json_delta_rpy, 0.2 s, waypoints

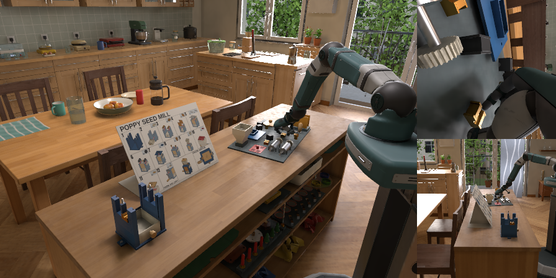R 248 -653 825, -35 -48 -80, 84 -54 -5, 20, tips 15 23 124, 15 72 126, 6 43 74. Base. Camera 522 883 1474, 9 -91 -42, -100 -10 1

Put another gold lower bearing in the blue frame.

{"arm": {"position": {"x": 0.6, "y": 0.7, "z": -0.2}, "rotation": {"roll": -0.2, "pitch": 0.0, "yaw": 0.2}, "grip": 0.13, "thumb": {"thumb_x": 0.0, "thumb_y": 5.0, "thumb_z": 0.0}, "index": {"index_x": 0.0, "index_y": -6.0, "index_z": 0.0}, "middle": {"middle_x": 0.4, "middle_y": 0.2, "middle_z": 0.0}}}
